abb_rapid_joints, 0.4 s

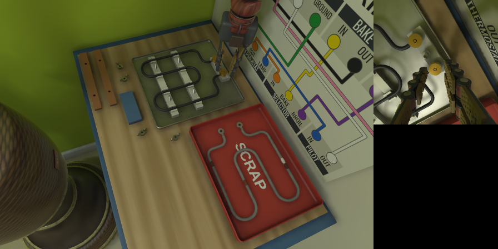R joints -9 45 21 58 0 57 126, 776 120 77, 0 0 -100, 90 -44 0, 31. Torso joints 261. Camera 473 -305 651, 19 41 -89, 95 -30 7
MoveAbsJ [-9.1,44.5,20.6,57.6,-0.2,56.8,125.5], vmax, fine, tool0;
g_MoveTo 30.6;
Set_torso [261.1];

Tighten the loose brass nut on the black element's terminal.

MoveAbsJ [-9.1,45.2,20.9,57.6,-0.2,55.8,77.4], vmax, fine, tool0;
g_MoveTo 16.6;
